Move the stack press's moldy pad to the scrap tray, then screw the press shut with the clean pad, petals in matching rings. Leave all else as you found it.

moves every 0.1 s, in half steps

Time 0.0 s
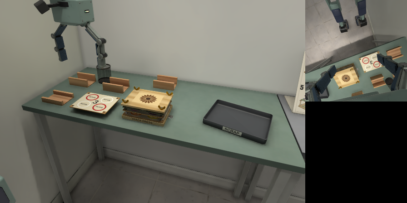C531 R443552399500600500409500541138e403454326

hold
B505498500
B517494500
B532488499
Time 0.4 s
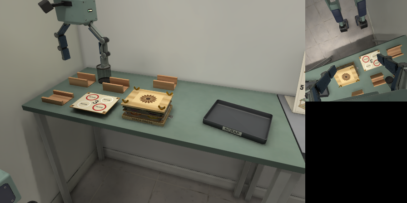C531 R446552402500600500409500541138e405454328

B542484499
B545484499
B537487500
B523492500
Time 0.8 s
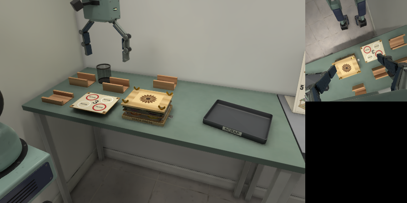C531 R460552416499600500409499541138e419454341

hold
hold
hold
hold
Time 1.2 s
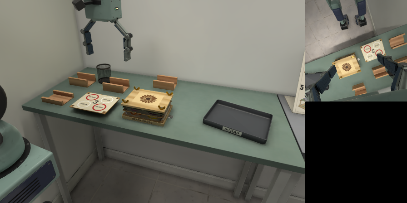C531 R460552416500600500409500541138e420454343

hold
hold
R502500505500504500500
R508500514500508500460
R516500526500514500460
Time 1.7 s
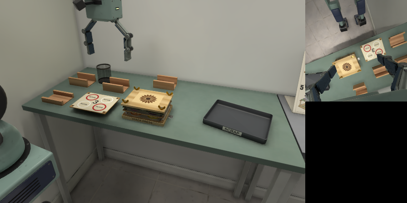C531 R461552417500600500410500543138e420454344

R523500538500522500460
R530500548500530500460
R533500555500532500460
R535500559500534500460
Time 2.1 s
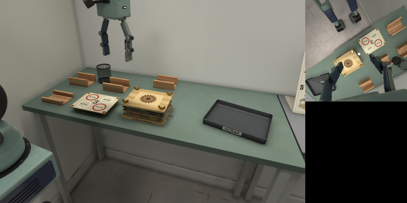C531 R467552427499600500421500561091e425457354

R537502560502536499460
R537502558502536499460
R535500559502534499472
R533504555502534499500
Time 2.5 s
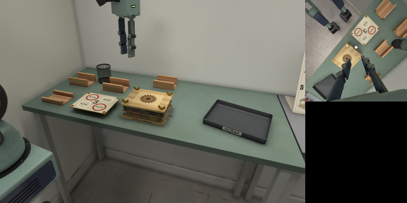C531 R475552440499600500439499580034e431463367

R531512550502536499500
R522526536500534500500
R516538526499534498500
R508552514501536497500
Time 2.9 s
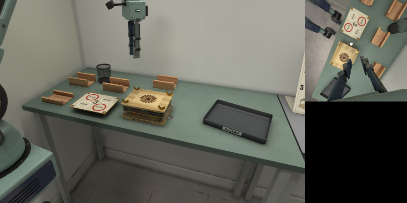C531 R480557448499600499463500593034e434470376

R502562505502536499500
R501568502502534499500
R503568501502534499500
R500568500500534500500
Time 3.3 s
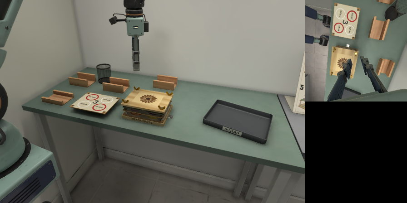C531 R480571449499600500489500599034e435473380

R500566500500534500500
R500560500500530500500
R498548501502524499500
R499534498502518499500
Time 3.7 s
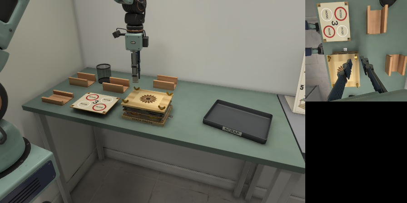C531 R480584449499600500512500599034e435477385

R500520500500510500500
R500508500500504500500
hold
hold
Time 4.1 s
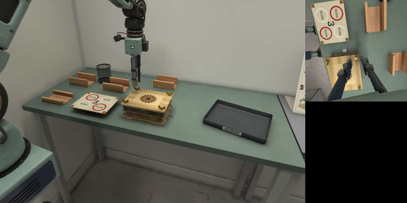C531 R480587449499600500517500599034e435477386

hold
R500508500
R500516500
R501526497
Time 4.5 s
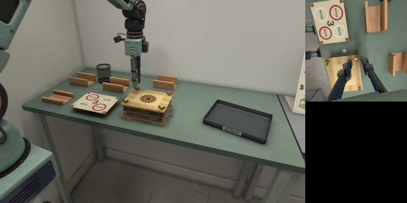C531 R480589449499600500517500599034e435478386

R501530497
R501526497
R500516500
hold
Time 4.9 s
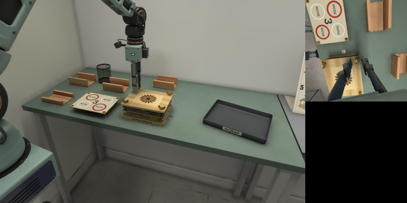C531 R480594449499600500517500599034e436480388

hold
R502500499500500500466
hold
hold
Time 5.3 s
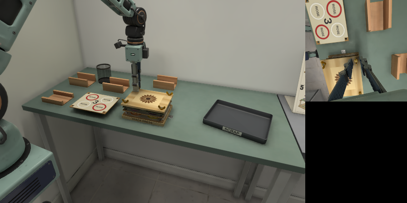C531 R481594449499600500517500599020e436480388

hold
hold
hold
R500500500500492500500
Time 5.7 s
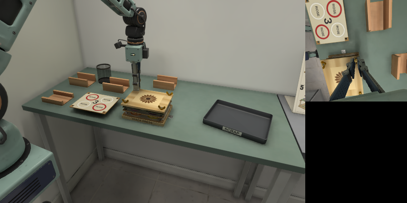C531 R481594449499600500517500599010e436480388

R500500500500454500500
R500500500500412500500
R500500500500392500500
R500500500500388500500
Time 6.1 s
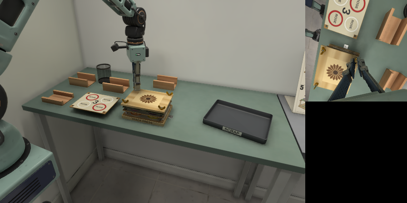C531 R480594449500600500463500593010e440479385

R500500500500388500500
R502500499500398500510
R502500499500436500509
hold
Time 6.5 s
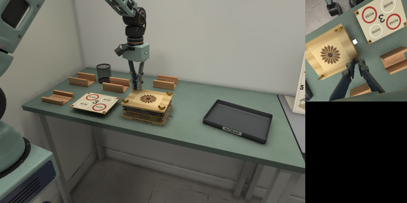C531 R480594449500600501413499550013e445479382

hold
R498500501500500500500
hold
R500500500
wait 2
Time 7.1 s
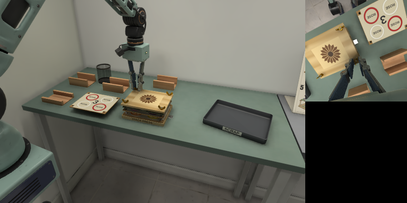C531 R481594449500600500411500546019e445479382

R506500513
R513500525
R515502528
R514502527
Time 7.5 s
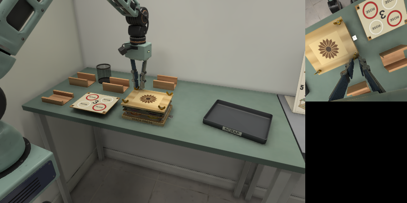C531 R483594454500600500411499546019e446482385

R510500517500500500500
hold
hold
R500500500500500500481
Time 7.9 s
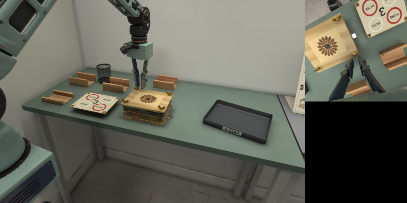C531 R484594455499600500411499546019e447484386

hold
hold
hold
hold
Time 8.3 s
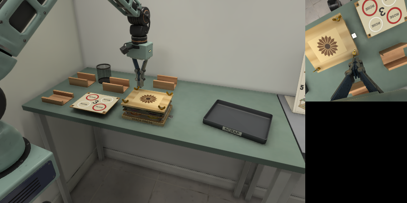C531 R484594455499600500411499546000e447484387

hold
R482496508
R464494512
R455494487500498500500
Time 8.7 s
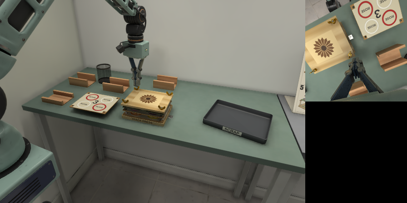C531 R479593456499600500411499546000e445483387

R461498456
R478498444500496500500
R497500449500496500500
R523500459500496500500
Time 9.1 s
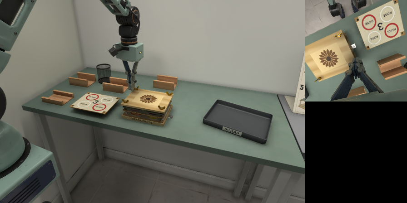C531 R475593446500600501410500543000e442476380

R542500471
R547500488498498501500
R537500505498496501500
R529500526500496500500
